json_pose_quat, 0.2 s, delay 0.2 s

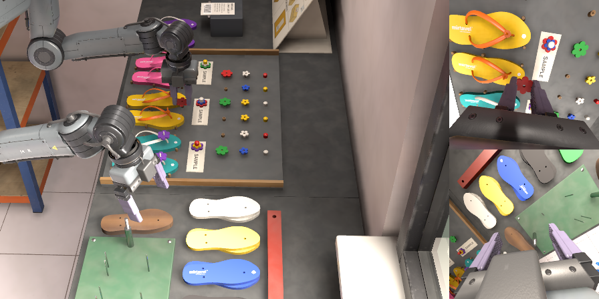R 545 -89 1005, 23 8 -97, 1 -100 -8, 94. L 340 351 893, 0 1 -100, 90 43 0, 29. Base. Camera 1195 -847 2080, -37 62 -69, 87 50 -1
{"right": {"position": [0.545, -0.089, 1.005], "rotation": [0.039, -0.992, 0.000, -0.118], "gripper": 0.094}, "left": {"position": [0.340, 0.351, 0.893], "rotation": [0.002, -0.536, -0.844, -0.002], "gripper": 0.029}, "base": [0.000, 0.000, 0.000]}

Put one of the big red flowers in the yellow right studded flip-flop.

{"left": {"position": [0.305, 0.331, 0.886], "rotation": [-0.001, -0.519, -0.855, 0.000], "gripper": 0.024}}
